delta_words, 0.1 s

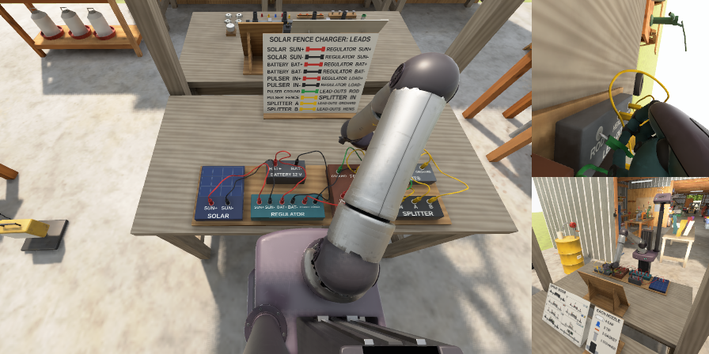R 464 720 411, 40 62 -68, 85 2 52, 0, tips 18 36 105, 18 57 108, 6 45 62, -10 43 56, -22 42 50. Base. Head 0 62. Camera 1642, 0 88 47, 100 0 0

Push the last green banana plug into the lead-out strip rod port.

R left 5 down 1 away 4 tipaway 0 close 1t503520488i506478480m500500500r500500500l500500500 B500500500
